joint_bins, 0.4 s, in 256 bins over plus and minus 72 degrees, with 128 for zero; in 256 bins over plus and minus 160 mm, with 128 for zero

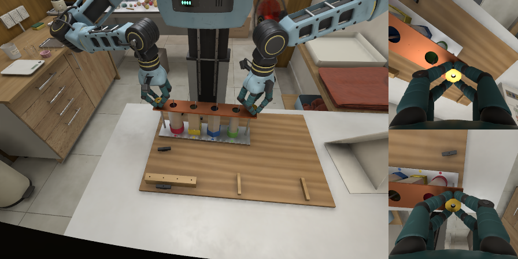R joints 49 45 -68 130 63 -100 161, 334 -124 167, 0 0 -100, 10 -99 0, 1, tips 19 -8 130, 19 9 130, -19 10 131, -19 -9 130. L joints 99 61 -118 135 -102 72 -161, 332 192 167, 0 0 -100, -56 83 0, 0, tips 19 8 130, 19 -8 130, -19 -8 130, -19 9 130. Torso joints 785. Base. Camera 816 98 608, -63 -14 -76, -16 99 -4

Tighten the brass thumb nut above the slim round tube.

128 128 128 128 128 128 128 0 128 127 128 128 130 128 128 131 129 128 126 128 128 128 128 128 128 128 128 0 128 128 128 128 128 128 128 128 128 128 128 128 128 128 128 128
